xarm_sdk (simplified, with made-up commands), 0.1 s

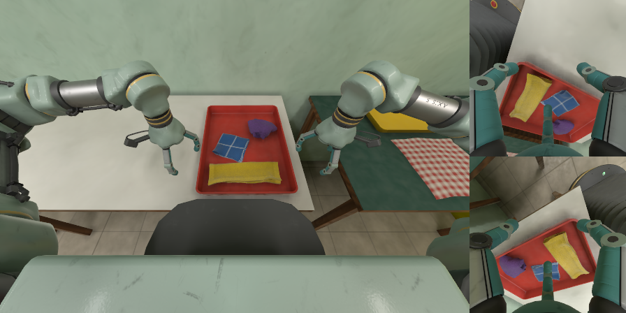R 397 -271 173, 0 0 -100, -50 86 0, 103, tips 0 -60 146, 51 30 147, -52 30 147. L 396 183 173, 0 0 -100, 50 87 0, 103, tips 0 60 147, 52 -30 146, -52 -30 146. Base. Head 0 54. Camera 98 0 587, 58 0 -82, 0 -100 0
right.set_servo_cartesian([396.8, -270.9, 173.0, 180.0, 0.1, -149.8])
right.set_gripper_position(619)
right.move_thumb(0.0, -59.7, 146.3)
right.move_index(51.5, 29.9, 146.5)
right.move_middle(-51.9, 30.1, 146.5)
left.set_servo_cartesian([396.2, 182.6, 173.1, -179.9, 0.0, 149.9])
left.set_gripper_position(618)
left.move_thumb(0.0, 59.6, 146.7)
left.move_index(51.7, -29.9, 146.5)
left.move_middle(-51.7, -29.6, 146.3)
base.move(0.0, 0.0, 0.0)
head.move(0.1, 54.4)

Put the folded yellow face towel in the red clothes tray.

finish()
